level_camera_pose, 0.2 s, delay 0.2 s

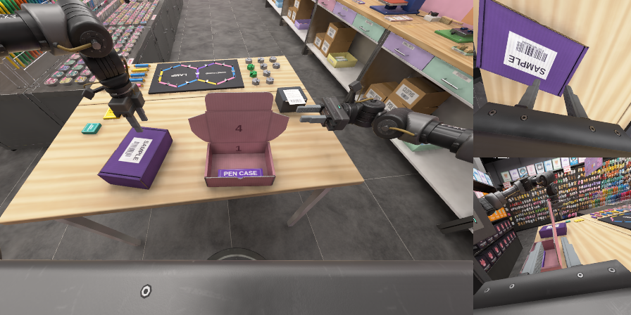R 210 352 427, -100 0 -3, -3 0 100, 36. L -338 410 448, 0 100 0, -3 0 100, 47. Base. Head 0 54. Camera 553, 0 81 59, 100 0 0
R553588357400500497497500600036 L415603362500600500497500600047 B500500500 E500500

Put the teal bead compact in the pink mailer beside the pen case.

R552588357 L395604369494600507522495597053
